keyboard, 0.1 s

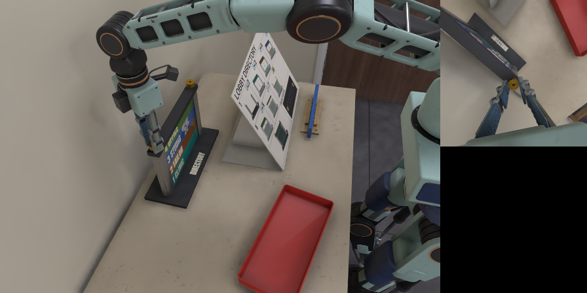R -202 582 586, 0 100 1, 66 0 -75, 25. Base. Camera 812, -5 72 69, 100 7 0

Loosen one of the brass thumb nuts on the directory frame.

> q6 x9
